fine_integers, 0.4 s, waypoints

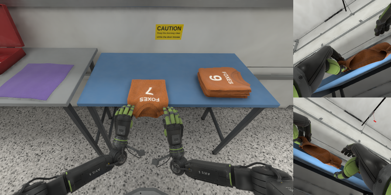R 468 -88 749, 98 20 -5, 5 0 100, 76, tips 15 1 124, 21 92 125, 4 92 125, -12 92 122, -27 92 108. L 499 73 767, 98 -19 -6, -6 2 -100, 1, tips 16 -35 125, 21 -52 126, 6 -51 126, -12 -47 122, -28 -48 109. Base. Head 0 47. Camera 100 0 1271, 68 0 -73, 0 -100 0
46825,-8786,74905,11499,13887,13344,7558,1453,148,12442,2109,9190,12532,384,9223,12514,-1227,9205,12178,-2741,9230,10809,49935,7317,76712,-11476,13975,-13128,64,1581,-3550,12475,2112,-5177,12601,556,-5051,12625,-1226,-4738,12169,-2800,-4847,10940,0,0,0,17,8188

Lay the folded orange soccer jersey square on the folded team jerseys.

50273,-8544,75027,11516,13894,13331,7545,1461,155,12444,2123,9252,12490,388,9210,12512,-1219,9189,12150,-2748,9299,10745,49949,7324,76695,-11481,13983,-13126,0,2029,-7586,10318,1901,-2777,11388,487,-3736,11843,-1226,-4730,12169,-2793,-4842,10940,-21,2,-1,-3,8199
